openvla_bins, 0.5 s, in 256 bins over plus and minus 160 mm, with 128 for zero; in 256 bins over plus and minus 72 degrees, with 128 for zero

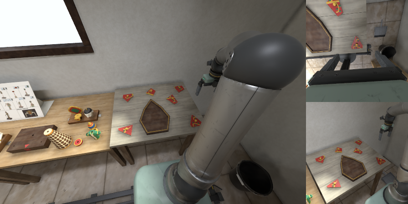R 325 -59 656, 0 66 75, 99 -12 11, 110. Camera 733, 0 -66 -75

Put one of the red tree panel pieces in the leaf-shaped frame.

102 138 132 128 128 128 89
